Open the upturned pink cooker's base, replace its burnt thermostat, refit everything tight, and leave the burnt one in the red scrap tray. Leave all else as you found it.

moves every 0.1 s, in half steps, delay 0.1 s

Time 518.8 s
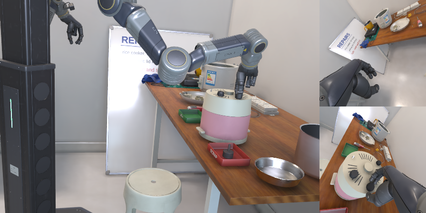C517 R584570530500600499515501599032t515524624i524570625m506571625r490540565l479539559e515538475 L393544642500600500440500420023t515472624i524434626m507434625r490460566l478461560e354561596

R498500500500406500500
R498502500500420500500
R498502500500442500500
R498502498500468500500
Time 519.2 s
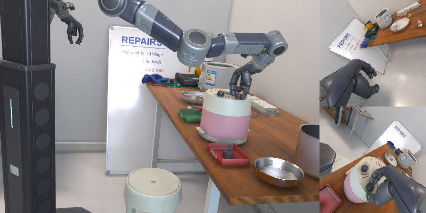C517 R584570531500600500449500586032t515524624i524570625m506571625r490540566l479539559e529525487 L393544642500600500440500420023t515472624i524434626m507434625r490460566l478461560e354561596

hold
hold
hold
hold
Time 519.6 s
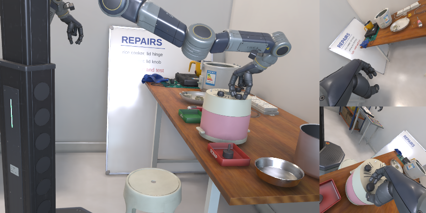C517 R584570531500600500437500578032t515524624i524570625m506571625r490540566l479539559e532522491 L393544642500600500440500420023t515472624i524434626m507434625r490460566l478461560e354561596

hold
Rt500505500i500496500m500495500
hold
Ri500496500m500495500
Rt500504500i500496500m500495500
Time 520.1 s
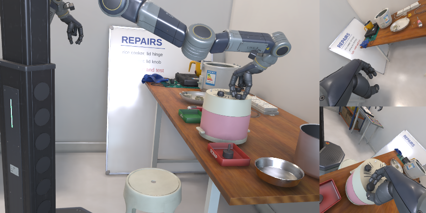C517 R584571531500600500438500578024t515528624i524567625m506566625r490540566l479539559e532522491 L393544642500600500440500420023t515472624i524434626m507434625r490460566l478461560e354561596

Rt500499500i499500500m501500500
Rt501517495i498492498m500492497r500500499l500500499
Rt504535485i498484494m499484492r500500497l501501498
Rt506543477i497478491m499479489l501501497
R496498499500512500500t505540479i497480492m499480490r500500497
R496498499500534500500t505539480i497479492m499479490r500500497l500500498e480522465
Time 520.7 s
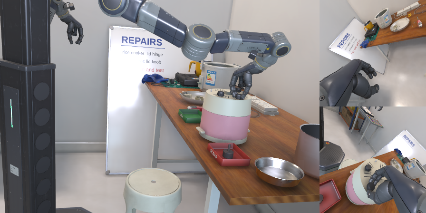C517 R584571531500600500438500578017t516532624i524564625m506564625r490540563l479540557e532522491 L393544642500600500440500420023t515472624i524434626m507434625r490460566l478461560e354561596

R496498499500560500500t504535483i498482493m499481491r500500497l500500498
R496500499500582500500t502528488i499485495m499485494r500500497l500500498
R496500499500594498500t502522492i498490497m498488496r500500497l500501498
R496498499500600498500t503521493m498489496l500501498e428564453
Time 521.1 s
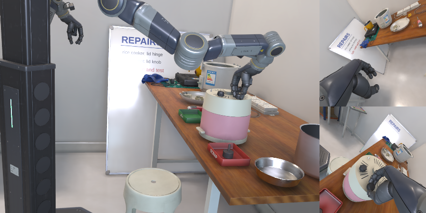C517 R584571530500600499474501597017t515532624i524563625m507564625r490540560l479540554e524531481 L393544642500600500440500420023t515472624i524434626m507434625r490460566l478461560e354561596

R496500501502600500500t503520493i498491498r500501498l500501498
R496500501502600500500t503518494i499491498l500501498
R498500500500600500500i499492498m500490496
R498500500500598500500r499501499
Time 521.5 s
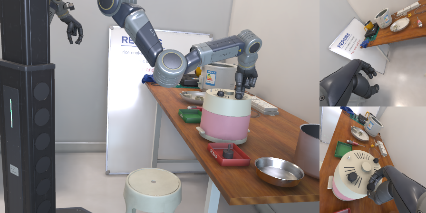C517 R583571530500600500547500588018t515531624i524564625m505564625r491541557l478541552e509544473 L393544642500600500440500420023t515472624i524434626m507434625r490460566l478461560e354561596

R496500501500598500500t502519494i499491497m500489496e474532518
R498500500500600500500t502521493i498490497r499501499
R498500502500600500500t503522492m500488495r500502499
R498500500500600500500e525506547
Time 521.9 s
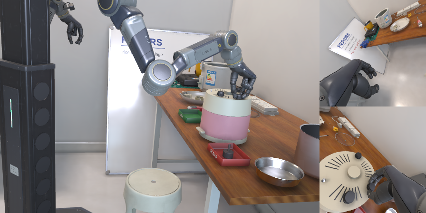C517 R583571531500600500591500542018t515531624i524564625m506564625r490542556l478542551e503552477 L393544642500600500440500420023t515472624i524434626m507434625r490460566l478461560e354561596

R498500500498600500500
R498500500498600502500
R498498500498590502500
R498498500498572500500e542478548
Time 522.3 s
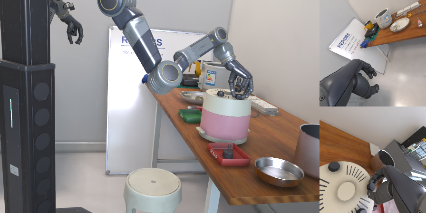C517 R583571531500600501592500460018t514531624i523563625m506564625r490543556l478542551e509552489 L393544642500600500440500420023t515472624i524434626m507434625r490460566l478461560e354561596

R498498498498548500500
hold
R496498499500506500500t508521493
hold
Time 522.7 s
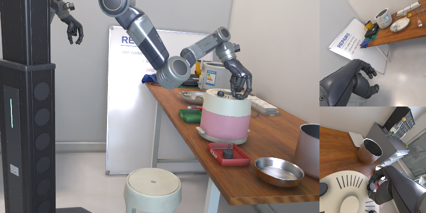C517 R584571531501600500572499430018t512531624i524563625m506565625r490543556l478542551e515549496 L393544643500600500440500420023t515472624i524434626m507434625r490460566l478461560e354561596

hold
Rt504511497i499496499m499493498
Rt499500500i500499500m500499500
Rt500499500i500501500m500501500
Rt500498500i500503500m500502500
Rt500497500i500504500m500503500
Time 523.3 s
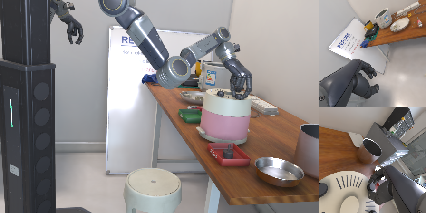C517 R583571531501600500571499430021t511530624i524564625m506567626r490543556l478542551e515549496 L393544642500600500440500420023t515472624i524434626m507434625r490460566l478461560e354561596

Rt501494500i500506500m500505500r500499502l500499501
Rt502494500i500505500m500504499r500496503l501497503
Rt503496500m500501499r500499505l501498505
Ri500501500r500499504l500499503
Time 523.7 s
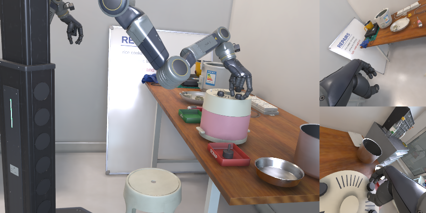C517 R583571531501600500571499430032t513524624i524570625m506572626r490541558l478540552e515549496 L393544642500600500440500420023t515472624i524434626m507434625r490460566l478461560e354561596

Rr500501505l500500502
R500496498l500500502
R500490498r500500503
R496478499500494500500l501500502
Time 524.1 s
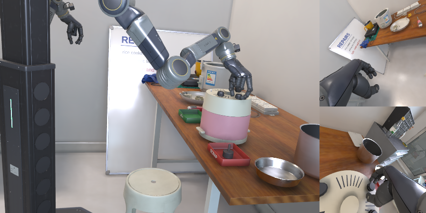C517 R583571531501600500571499430034t515523624i524571625m506571625r490541563l478539556e515549496 L393544642500600500440500420023t515472624i524434626m507434625r490460566l478461560e354561596

R490464502500484500500r500499502
R478464503500464500500l500500502
R463480510500436502500
R453494511500418502500l500500501e449526447
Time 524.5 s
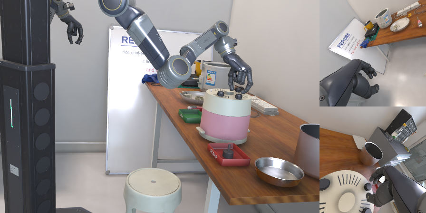C517 R581565532500600500580499440034t515523624i524571625m506571625r490540566l479539558e515549494 L393544643500600500440500420023t515472624i524434626m507434625r490460566l478461560e354561596

R452498514500412500500e443524444
R453500513502416500500e446520454
R457500513502426500500
R469500509500442500500
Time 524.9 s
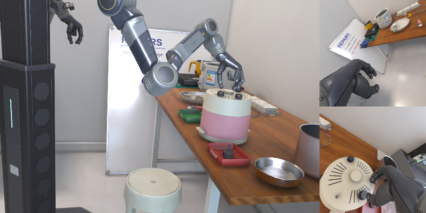C517 R571564535500600500600500499034t515523624i524571625m506571625r490540566l479539559e503554483 L393544642500600500440500420023t515472624i524434626m507434625r490460566l478461560e354561596

R481502505500464500500
R490504500500482500500
R496502499
R498502498
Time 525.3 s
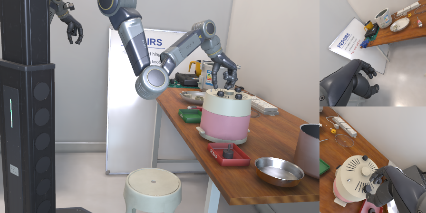C517 R567565536501600500596500529034t515523624i524571625m506571625r490540566l479539559e498556480 L393544643500600500440500420023t515472624i524434626m507434625r490460566l478461560e354561596

hold
hold
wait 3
R499498496
hold
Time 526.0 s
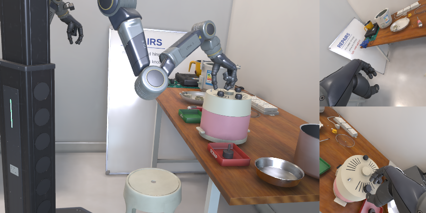C517 R567565536500600500596500529034t515523624i524571625m506571625r490540566l479539559e497556480 L393544642500600500440500420023t515472624i524434626m507434625r490460566l478461560e354561596

hold
hold
R498504498
R497512496
R497520496e481514511
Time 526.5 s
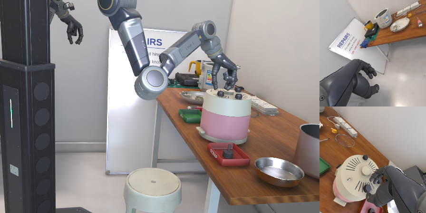C517 R567565536501600500596500529034t515523624i524571625m506571625r490540566l479539559e497556480 L393544642500600500440500420023t515472624i524434626m507434625r490460566l478461560e354561596

R496524499e477520522
R498520498e479520523
R498512498e487514518
Re494506511
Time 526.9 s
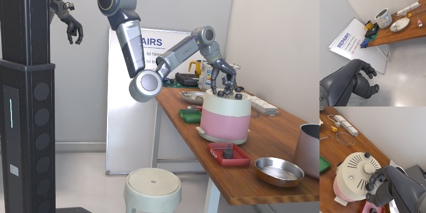C517 R566570536500600500596500529034t515523624i524571625m506571625r490540566l479539559e492560483 L393544642500600500440500420023t515472624i524434626m507434625r490460566l478461560e354561596

R498500498
hold
hold
Rt500504500i500495500m500496500
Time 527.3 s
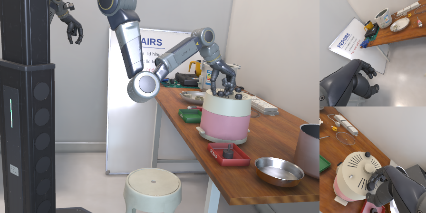C517 R566571536500600500596500529034t515523624i524571625m506571625r490540566l479539559e491561484 L393544642500600500440500420023t515472624i524434626m507434625r490460566l478461560e354561596

hold
Ri500495500m500496500
Rt500503500i500495500m500496500
Rt500503500i500496500m500496500
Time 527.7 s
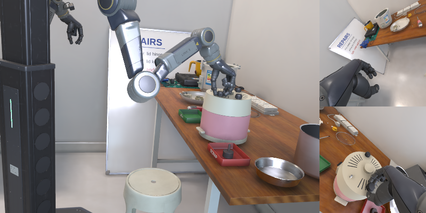C517 R566571536500600500596500529025t515526624i524566625m506567625r490540566l479539559e491561484 L393544642500600500440500420023t515472624i524434626m507434625r490460566l478461560e354561596

Rm500496500
Rt501502500m500500499
Rt501507499i499496499m500498499r500500498l500501498
Rt501512497i499493498m500496498r500500497l501500497
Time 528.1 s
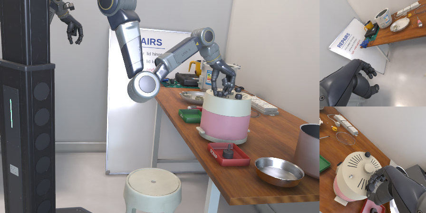C517 R566571536500600500596500529022t515527624i524564626m506564625r490540566l479539559e491561484 L393544642500600500440500420023t515472624i524434626m507434625r490460566l478461560e354561596

Rr500500497l501501497
R500496498t501513496i498491497m500494498r500500497l501501498
R500488498r500500497l500500498
R498474500500492502500r500500497l500500498
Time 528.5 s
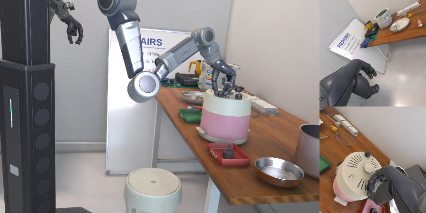C517 R567570536500600500596500529019t514529624i524563625m506563624r490540562l479540556e492561484 L393544642500600500440500420023t515472624i524434626m507434625r490460566l478461560e354561596

R495458505500480502500t502514496r500500497l500500498
R494462511500456500500r500500497l500501498
R493480517500426500500l500501498
R491494522500408500500t502515496i499491497m500494498r500501498l500501498e526470472
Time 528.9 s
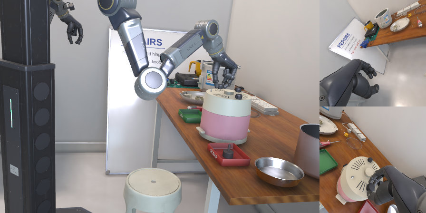C517 R566563538500600499585501552019t514529624i524563625m506563624r490540558l479541553e497557482 L393544643500600500440500420023t515472624i524434626m507434625r490460566l478461560e354561596

R492498524502402500500t502517495i499490497m500493498e536464474
R492500524502400500500l500501499
R490500524502400502500i498490497r499501499
R490498524502400502500
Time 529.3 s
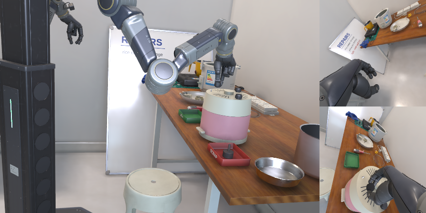C517 R564563543500600499528501596018t514529624i525563625m507562625r490541557l478542551e505550477 L393544642500600500440500420023t515472624i524434626m507434625r490460566l478461560e354561596

R490498524502402500500
R490498524502402498500t503517495m499493497r500502499
R490498524500400500500e568440546
R490502524500406500500e562436549
